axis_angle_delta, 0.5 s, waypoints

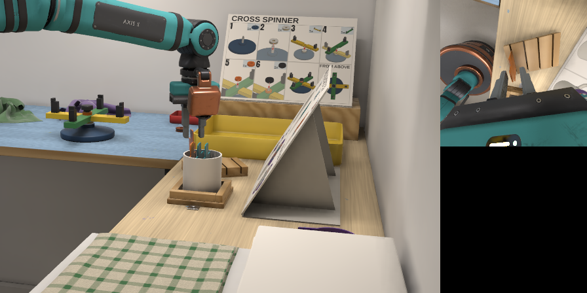R 503 308 103, 0 0 -100, 98 20 0, 26. Camera 443 -1107 422, 9 97 -24, 100 -8 3

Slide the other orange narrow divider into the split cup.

position: 0.0 0.0 0.0; rotation: -0.10 0.09 0.99 0.5; gripper: 0.0
